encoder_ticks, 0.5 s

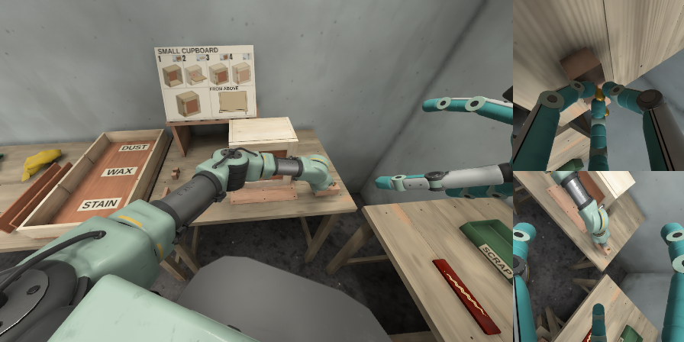R joints 92 48 -32 143 -124 121 -85, 373 -151 482, 58 46 -67, 70 -70 12, 142, tips 0 -82 147, 71 41 147, -71 41 147. L joints 72 2 -96 60 65 -57 -54, 674 -76 63, 53 -24 -81, 72 63 29, 11, tips 0 14 147, 11 -6 148, -12 -7 148. Torso joints 405. Base. Head 19 45. Camera 103 24 662, 66 23 -71, 32 -95 0
3090,2597,1682,3678,636,3430,1084,142,0,-82,147,71,41,147,-71,41,147,2869,2071,951,2733,2784,1401,1432,11,0,14,147,11,-6,148,-12,-7,148,405,0,0,2048,2261,2563

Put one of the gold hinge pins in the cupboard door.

3090,2596,1682,3679,636,3430,1085,142,0,-82,147,71,41,147,-71,41,147,2974,2152,977,2936,2867,1256,1538,0,0,7,143,1,-1,142,-3,-1,142,406,0,0,2048,2261,2563
